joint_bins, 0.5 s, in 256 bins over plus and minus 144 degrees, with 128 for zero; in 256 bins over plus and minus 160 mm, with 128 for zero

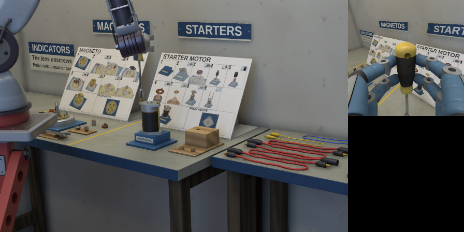R joints 58 32 133 111 77 -77, 642 -298 345, 98 14 -13, 14 -99 1, 25, tips 19 -20 146, 18 21 146, -18 20 146, -18 -19 145. Torso joints 555. Base. Camera -1269 -725 573, 96 16 -24, 15 -99 -4

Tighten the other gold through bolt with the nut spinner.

129 136 106 99 139 141 22 128 128 128 128 128 128 128 128 128 128 128 128 128 128 128 128
